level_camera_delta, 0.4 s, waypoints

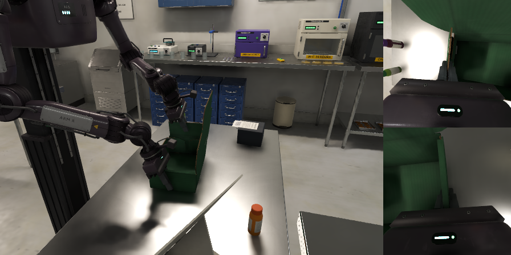R -80 524 662, 41 91 -9, -20 0 -98, 9. L -29 419 898, 33 92 20, -18 27 -95, 2. Base. Camera 544, -1 42 91, 100 1 0

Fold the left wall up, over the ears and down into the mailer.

R497514502500500496495 L500501496487500502498 B500500499
